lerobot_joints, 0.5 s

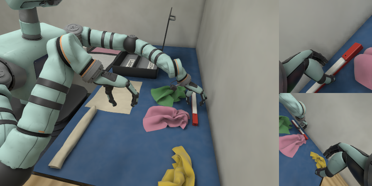R joints 68 52 -16 127 102 -134 99, 519 -171 222, 17 3 -99, 97 17 17, 44, tips 13 11 104, 18 68 105, 4 68 105. L joints 92 35 -74 54 69 -61 70, 764 125 37, 12 0 -99, -99 -3 -12, 43, tips 12 -12 105, 18 -67 106, 3 -67 105. Torso joints 156. Base. Camera 662 -528 527, -21 79 -58, 97 25 0
{"right_j1.pos": 68.3, "right_j2.pos": 51.9, "right_j3.pos": -16.2, "right_j4.pos": 127.1, "right_j5.pos": 102.1, "right_j6.pos": -134.4, "right_j7.pos": 99.0, "right_grip.pos": 55, "right_thumb_x.pos": 12.8, "right_thumb_y.pos": 10.8, "right_thumb_z.pos": 104.5, "right_index_x.pos": 17.5, "right_index_y.pos": 68.0, "right_index_z.pos": 105.1, "right_middle_x.pos": 3.9, "right_middle_y.pos": 67.5, "right_middle_z.pos": 105.4, "left_j1.pos": 92.0, "left_j2.pos": 34.6, "left_j3.pos": -73.7, "left_j4.pos": 54.2, "left_j5.pos": 68.5, "left_j6.pos": -60.8, "left_j7.pos": 70.4, "left_grip.pos": 53, "left_thumb_x.pos": 12.5, "left_thumb_y.pos": -11.6, "left_thumb_z.pos": 104.7, "left_index_x.pos": 17.9, "left_index_y.pos": -66.6, "left_index_z.pos": 105.6, "left_middle_x.pos": 3.1, "left_middle_y.pos": -67.0, "left_middle_z.pos": 105.3, "t1.pos": 155.7, "forward.pos": 0.0, "left.pos": 0.0, "turn_left.pos": 0.0}

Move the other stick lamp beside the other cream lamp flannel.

{"right_j1.pos": 68.3, "right_j2.pos": 51.9, "right_j3.pos": -16.2, "right_j4.pos": 127.1, "right_j5.pos": 102.0, "right_j6.pos": -134.4, "right_j7.pos": 99.0, "right_grip.pos": 55, "right_thumb_x.pos": 13.0, "right_thumb_y.pos": 10.4, "right_thumb_z.pos": 104.8, "right_index_x.pos": 17.7, "right_index_y.pos": 67.8, "right_index_z.pos": 105.3, "right_middle_x.pos": 3.9, "right_middle_y.pos": 67.7, "right_middle_z.pos": 105.4, "left_j1.pos": 90.9, "left_j2.pos": 33.6, "left_j3.pos": -73.9, "left_j4.pos": 53.1, "left_j5.pos": 67.1, "left_j6.pos": -59.3, "left_j7.pos": 70.3, "left_grip.pos": 52, "left_thumb_x.pos": 12.5, "left_thumb_y.pos": -11.4, "left_thumb_z.pos": 104.7, "left_index_x.pos": 18.0, "left_index_y.pos": -67.0, "left_index_z.pos": 105.6, "left_middle_x.pos": 3.1, "left_middle_y.pos": -67.4, "left_middle_z.pos": 105.4, "t1.pos": 155.7, "forward.pos": -0.1, "left.pos": 0.0, "turn_left.pos": 0.0}
